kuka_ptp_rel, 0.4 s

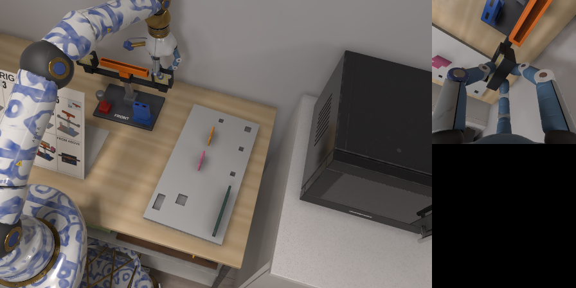R joints -1 59 -32 48 26 80 -23, 661 -131 211, -3 -3 -100, 100 0 -3, 24, tips 0 -23 147, 15 9 146, -16 10 146. Torso joints 584. Base. Camera -3 -415 1018, 49 6 -87, 26 -96 8

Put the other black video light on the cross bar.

GRIP(35.3)
SET_thumb({thumb_x 0.0, thumb_y -12.4, thumb_z 1.6})
SET_index({index_x 9.2, index_y 8.2, index_z 1.4})
SET_middle({middle_x -6.9, middle_y 6.3, middle_z 0.6})
